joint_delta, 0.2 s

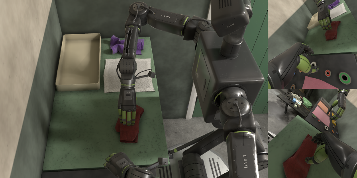R joints 93 32 -105 113 92 -40 -9, 379 13 928, 0 0 -100, 6 100 0, 68, tips 15 5 124, 21 89 125, 4 88 126, -12 89 122, -27 89 109. L joints 76 83 -80 109 119 -51 -46, 428 299 982, 8 -15 -99, -50 85 -17, 50, tips 15 -14 125, 21 -79 126, 4 -80 126, -12 -80 122, -28 -81 110. Torso joints 426. Base. Camera 415 799 1959, -4 -67 -74, -100 6 0

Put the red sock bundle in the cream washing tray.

R484500475508399527608501t500500501i500501500m500499500l500502499 L498499499500500503498501t500500500i500500500m500500500r500500500l500500500 T502 B500500500
